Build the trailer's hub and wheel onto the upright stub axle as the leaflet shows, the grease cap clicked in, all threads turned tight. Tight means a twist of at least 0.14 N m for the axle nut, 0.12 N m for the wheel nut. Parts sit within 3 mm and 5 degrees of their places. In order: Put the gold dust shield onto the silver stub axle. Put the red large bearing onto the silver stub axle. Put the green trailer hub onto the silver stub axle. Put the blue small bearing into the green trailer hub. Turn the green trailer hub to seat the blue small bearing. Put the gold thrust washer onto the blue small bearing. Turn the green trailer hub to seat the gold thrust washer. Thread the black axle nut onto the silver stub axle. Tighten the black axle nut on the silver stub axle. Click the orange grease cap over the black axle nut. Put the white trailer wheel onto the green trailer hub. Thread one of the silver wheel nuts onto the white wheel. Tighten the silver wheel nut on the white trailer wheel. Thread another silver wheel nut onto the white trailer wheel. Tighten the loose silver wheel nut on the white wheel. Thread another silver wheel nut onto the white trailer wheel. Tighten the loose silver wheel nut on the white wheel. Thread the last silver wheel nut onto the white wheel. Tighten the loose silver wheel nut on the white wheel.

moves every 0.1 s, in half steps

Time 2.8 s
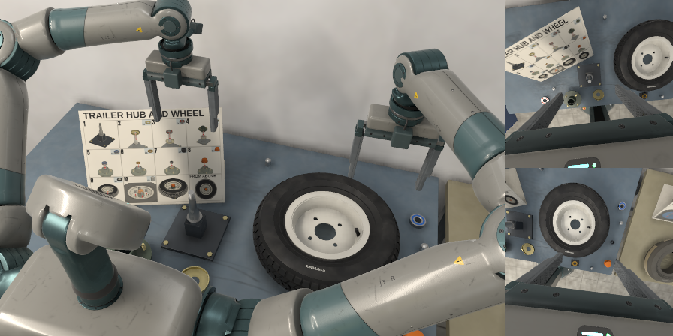C546 R567675408500600500597500475128e581613324 L458673450500600500597500475128e375620441

R496498498 L496498498
R496492498 L496494498
R496480498e499482506 L496482498e504486502
R499462498e499464506 L499464498e504468502
R499444498e499448506 L498444497e504450502
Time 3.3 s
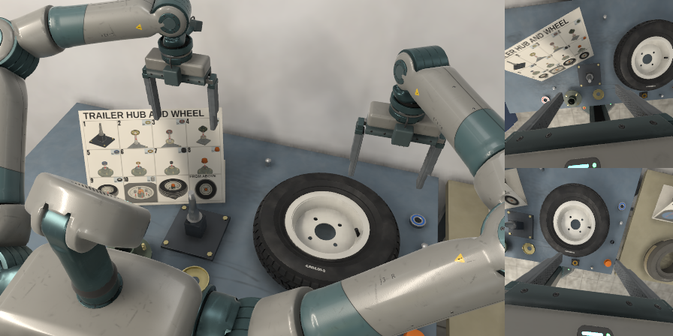C546 R567674408500600500597500475128e581611324 L458672450500600500597500475128e375618441

R498430497e496440505 L498430497e504442499
R496434498e498442507 L496434498e503444500
R496438498e498442507 L497438500e503446500
R496442498e499444506 L497444500e504448502
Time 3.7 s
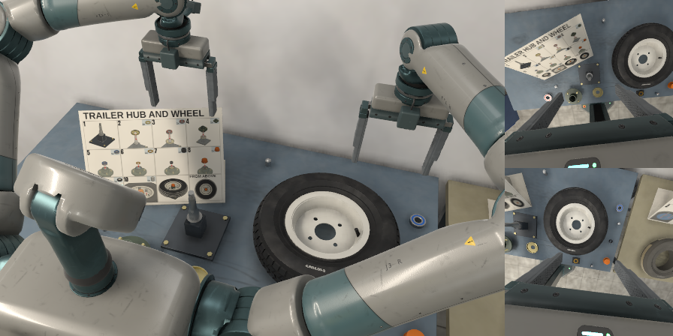C546 R567662408500600500597500475128e580602324 L458660450500600500597500475128e375609441

R497444500e499446506 L497446500e502448503
R499448498e501448504 L498450497e502450503
R498458497e504452505 L498460497e501454504
hold
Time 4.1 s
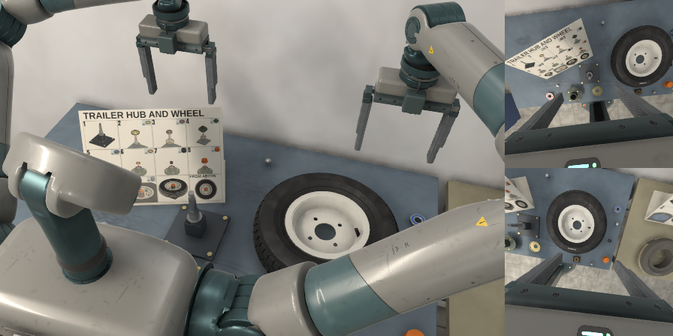C546 R567654408500600500597500475128e580593324 L458652450500600500597500475128e375600441

L496488498
hold
hold
hold
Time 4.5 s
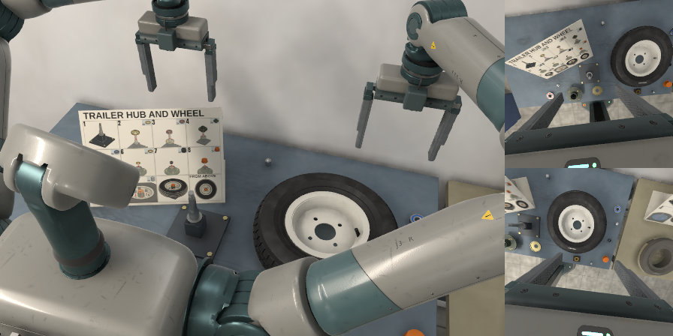C546 R567653408500600500597500475128e581591324 L458651450500600500597500475128e375598441

R496496498
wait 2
R498496497
R501496494502502499500
R504494492503504500500
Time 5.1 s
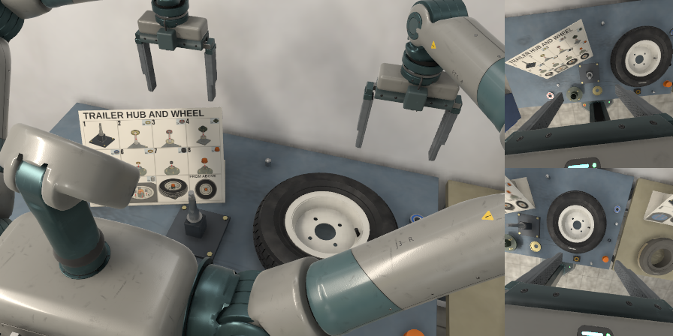C546 R567653408500600500597500475128e581591324 L458651450500600500597500475128e374598441

R508494487503506500500
R511494484504506502500
R513492480504508502500
R516492478504508502500e506508475
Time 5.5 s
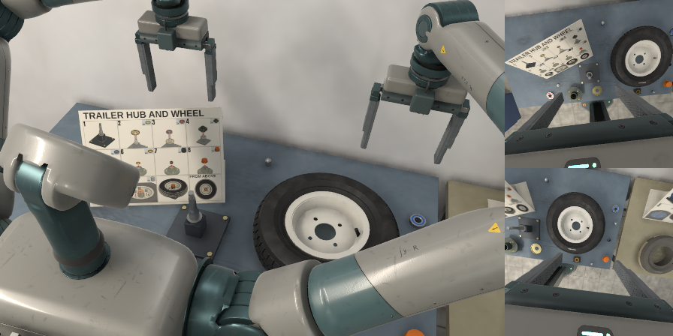C546 R570652406499600503596502471128e582593320 L458651450500600500597500475128e375598441

R518492474504510502500e506508471
R520492473505512504500e508512467
R522492469507514502500e510518463
R523492468508514504500e513524460
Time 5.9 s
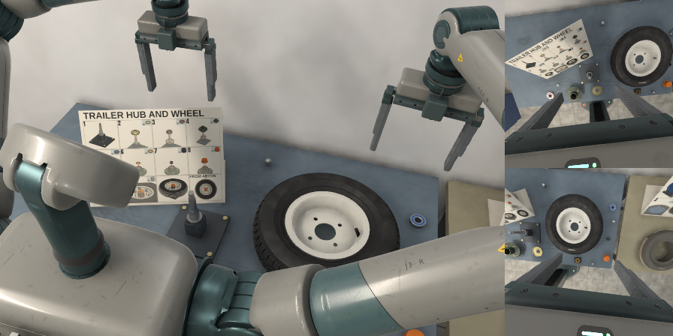C546 R573651402498600505594504466128e584595314 L458651450500600500597500475128e374598441

R525494466508514504500e513528458
R524496465508516507500e515532456
R525498464508516507500e516536455
R522502463509516508500e516540455
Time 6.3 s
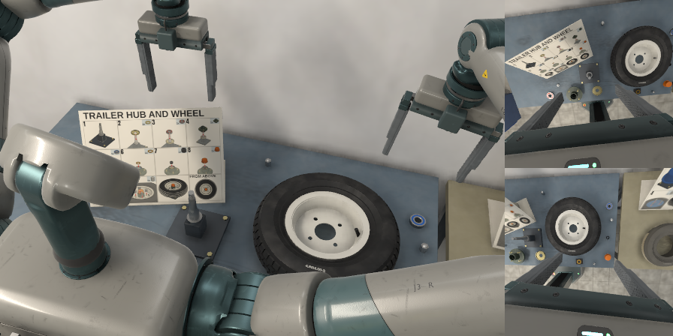C546 R578651396494599511590510457128e586601306 L458651450500600500597500475128e374598441

R522504463509516508500e518544454
R519506466510516510500e519550456
R518508467510516510500e519552458
R516512468508514511500e518556461
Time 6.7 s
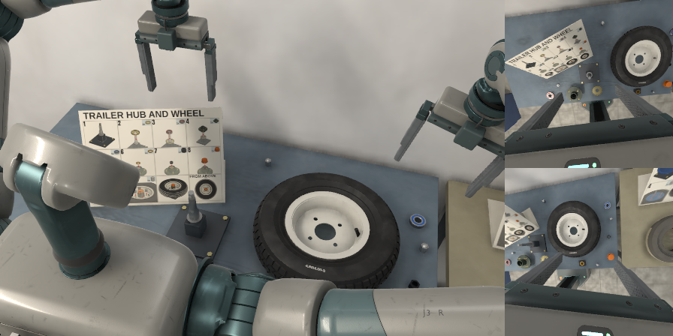C546 R582652390490598518585518450128e589609298 L458651450500600500597500475128e374598441

R514516472510514513500e519562466
R509518476510514513500
R506520481510512513500
R502520486508510514500
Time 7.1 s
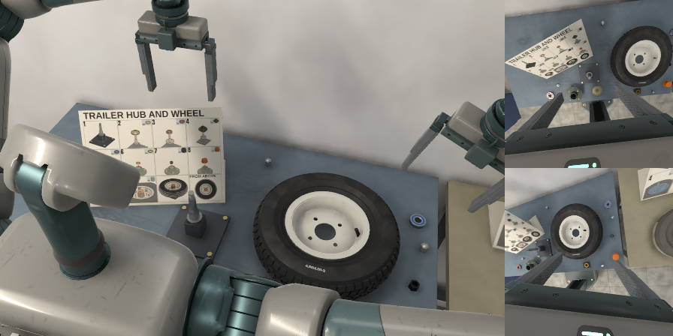C546 R584656387484596524579527445128e592620292 L458651450500600500597500475128e374598441

R497522492509510516500
R493522498509508516500e523576498
R487522502508506514500e525578506
R483520508508504514500e524574515
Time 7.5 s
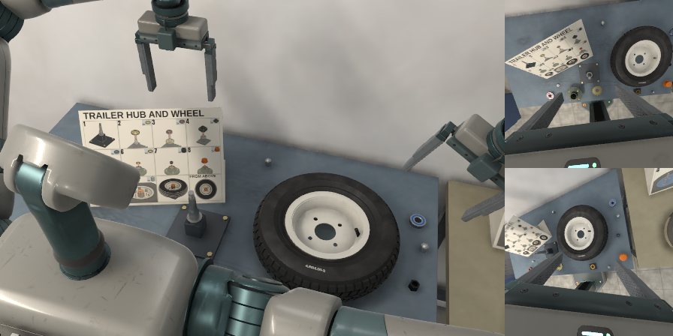C546 R583659387478593530574536443128e596633290 L458651450500600500597500475128e374598441

R480518513508502514500e523572520
R474516519508502514500e523572530
R469514526507500512500e523572538
R464510529507498510500e523566550
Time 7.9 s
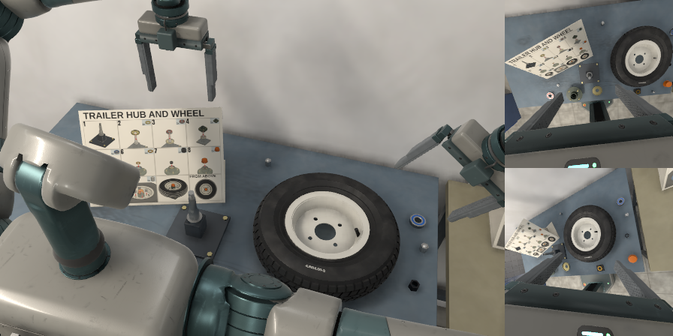C546 R579663390470589534570545444128e600644293 L458651450500600500597500475128e374598441

R461506534507496510500e525564556
R456502538506494508500
R451498542505494506500
R447496542504492505500e515542576
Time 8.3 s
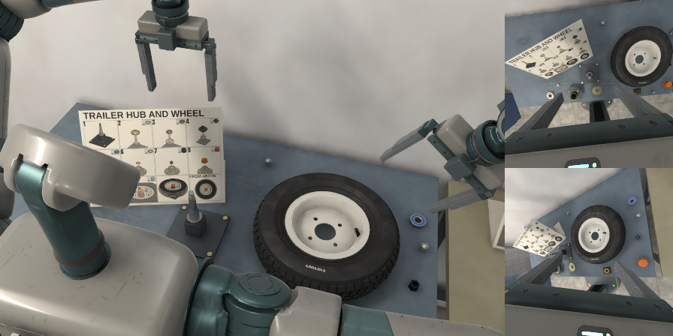C546 R573663397465586536569550448128e603654302 L458651450500600500597500475128e374598441

R440498547502492506500e513530578 Le506498501
R432504549499492506500e509524583
R420514553495490506500e507516590 Le504500499
R409522555491490504500e506508598 Le503500498
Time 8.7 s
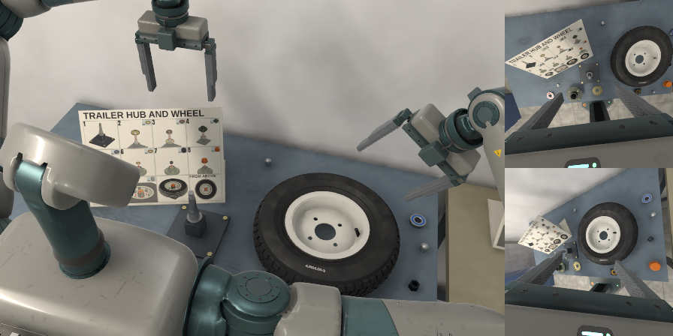C546 R562665405461586534570552451128e605658315 L458651450500600500597500475128e374597441

R402530553487490502500e503498600 Le503500498
R400530550484490499500e498490601 Le505508504
R400530543485490496500e493480598
R402528536485492494500e489474598
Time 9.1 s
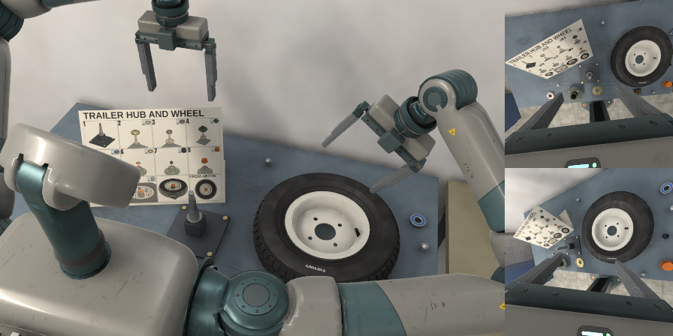C546 R548670413459588525573548451128e605657332 L458651450500600500597500475128e374598441

R406524528486492491500e487466590
R411522521484494489500e485464586
R419522515486494488500e480454580
R426522511486496485500e478450574
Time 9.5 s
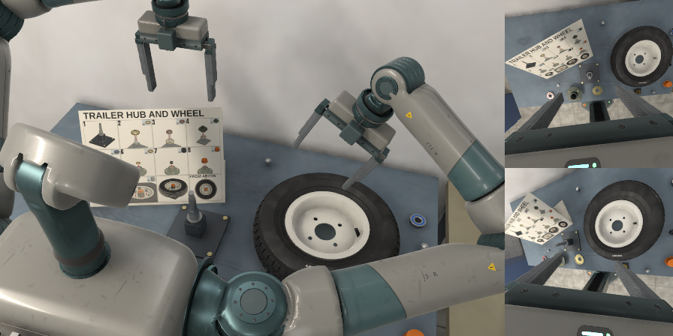C546 R534674417464592515577539450128e602651346 L458651450500600500597500475128e374598441

R433520508488496484500e476446568
R441518504488498481500e475444564
R448516501490500480500e475444556
R456516498490500480500e472444553
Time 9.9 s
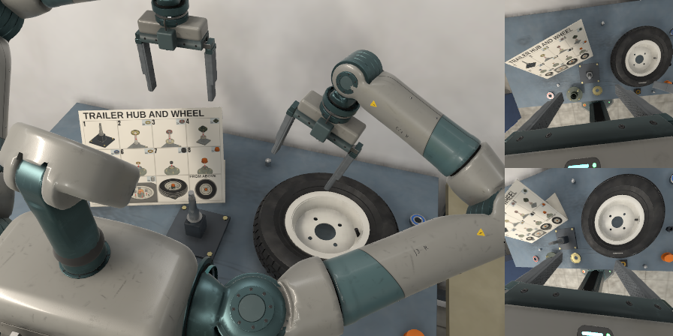C546 R523678419474596507582526448128e598642357 L458651450500600500597500475128e374598441

R464514495493500480500e471442544
R471514494493502480500e472444539
R477512492494502482500e472448533
R480510493494504482500e474454532
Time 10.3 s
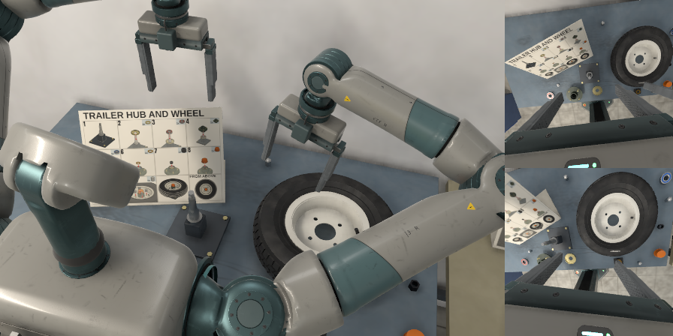C546 R519680418485599503583514447128e594632363 L458651450500600500597500475128e375598441

R485508494495502484500e475454526
R488508494496502485500e476456521
R492506493496502485500e478460517
R494506492498504487500e479466516
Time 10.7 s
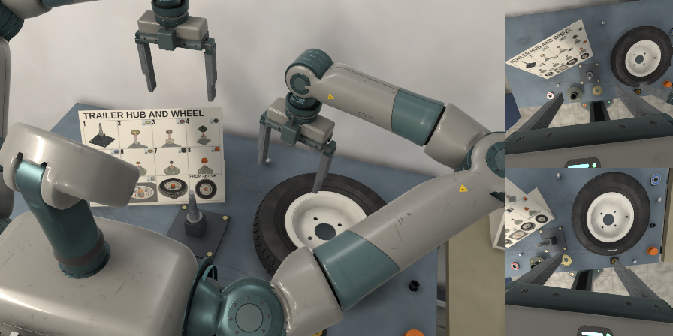C546 R517682417494600501583506445128e590625366 L458651450500600500597500475128e375598441

R495504494499504488500e482472513
R496502495498504491500e486478511
R496502495500502493500
hold
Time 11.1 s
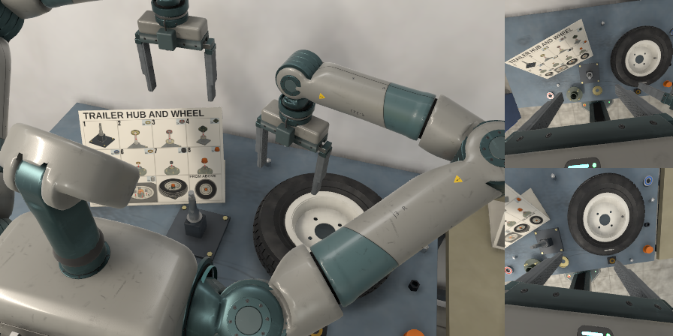C546 R517683417499600500582501443128e587621368 L458651450500600500597500475128e375598441

R498500497499500496500
hold
hold
R498498497500500500500
hold
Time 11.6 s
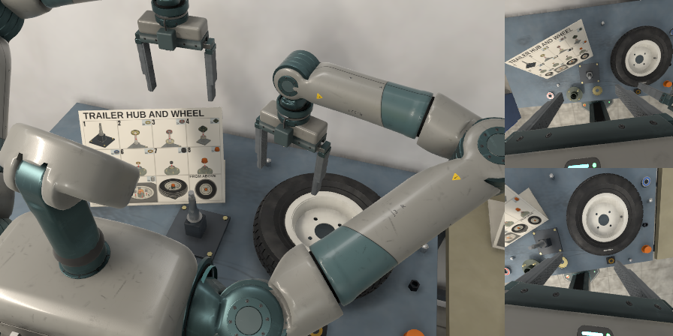C546 R517683416500600500582500443128e587620369 L458651450500600500597500475128e375598441

hold
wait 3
R496496498
R495496496
hold
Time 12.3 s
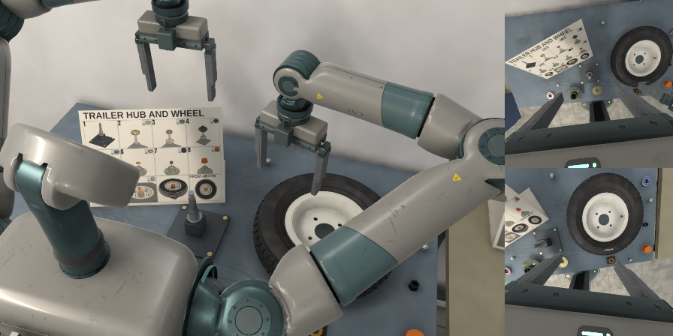C546 R517683416500600500582500443128e587620369 L458651450500600500597500475128e375598441

hold
hold
R494500499 L495500496
R481510494e492496513 L479506496
R460526490500500500496e483494528 L458516491500500500493
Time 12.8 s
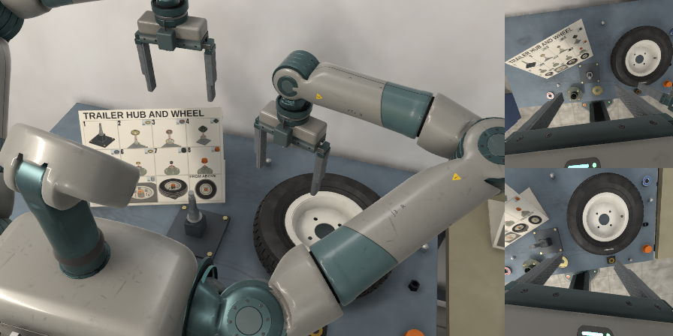C546 R516683416500600500582500443128e586620369 L457651450500600500597500475128e374598441

R434552485e472498549 L426534488
R411574481500500500494e461508572 L401552484500500500495
R399590478e450514587 L387566482
R395598476500500500497e439518598 L383572480500500500495
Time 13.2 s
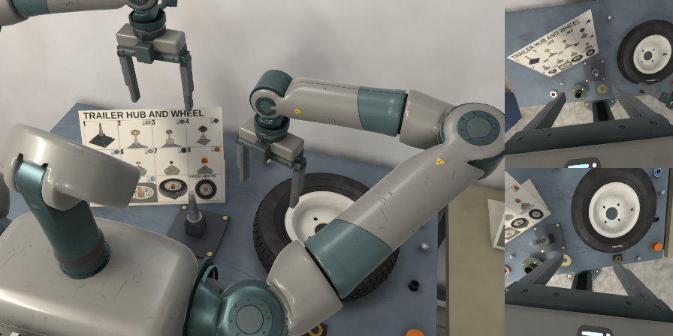C546 R504694414500600500582500443122e581620379 L444658448500600500597500475116e360602441

R399602475e434526602 L384576479
R401606474e426536605 L386578478500500500495
R402608476e417544607 L387580479
R402608476500500503495 L389582478498500501495
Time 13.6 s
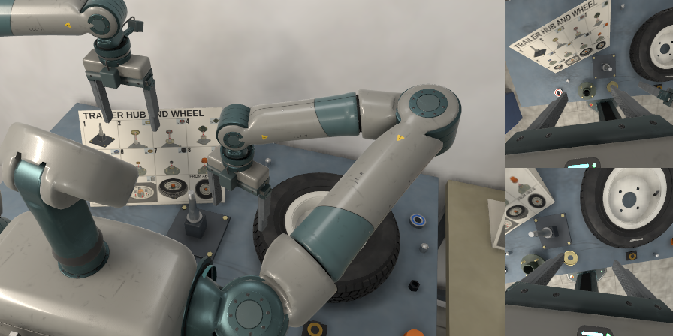C546 R490709411501600500582499443119e568624396 L428670445500600501597500475106e341610440

R406610478 L390584480
R408612477 L392586479498500501495
R412614479 L396588481e396572465
R414616479501500502495 L397590479500500500495e400572457
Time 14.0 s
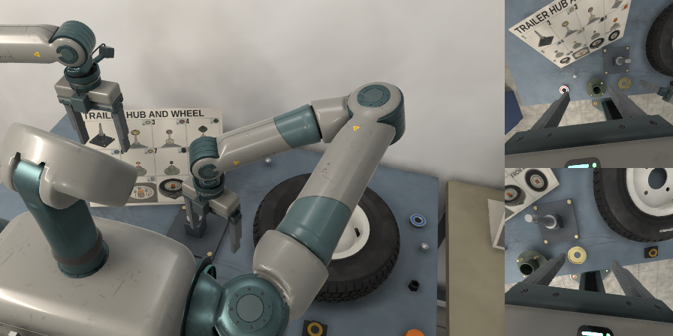C546 R473730407500600499582499443114e553636413 L408686442500600500597500475096e323622435

R420618480 L400594480e404574452
R427620480 L403596480500500500495
R442612483e426598541 L411600481
R459600488 L420598483
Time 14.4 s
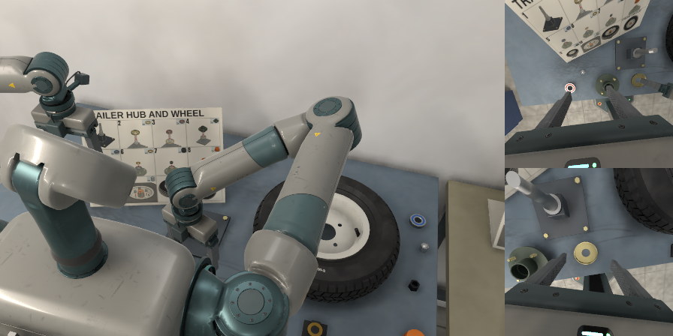C546 R460749405500600499582499443109e537652423 L391702440501600500597499475086e307635427

R480584493 L439586486
R494568495 L459568488
R500544497 L480542493
L492520496501500502497
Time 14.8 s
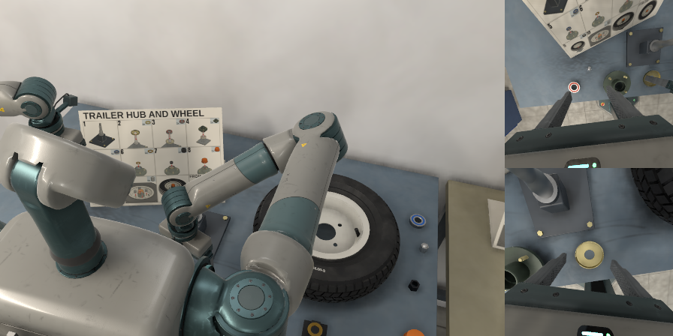C546 R458762404500600500582500443109e534663425 L383714438501600500597499475086e300644421

hold
R500500497
hold
hold
hold
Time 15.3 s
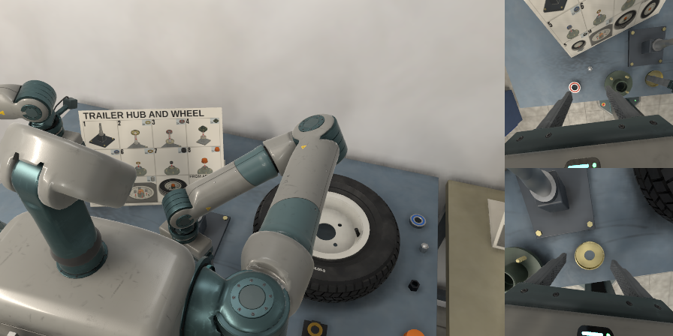C546 R458763404500600500582500443109e533664425 L382715438500600500597500476083e300644421

hold
L503498498
hold
R503498498 L505496496
R506498498
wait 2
